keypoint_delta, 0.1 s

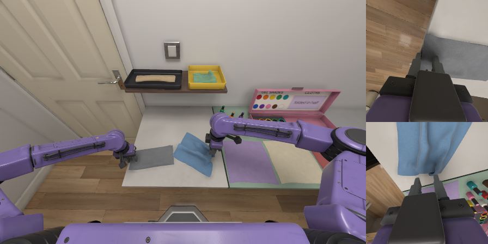R 150 576 300, 0 100 0, 13 0 99, 34. L -288 665 284, 5 100 0, 99 -5 16, 31. Base. Head 0 50. Camera 678, 0 77 64, 100 0 0

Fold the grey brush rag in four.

R500500500 L502500501497500499507500501 B500500500
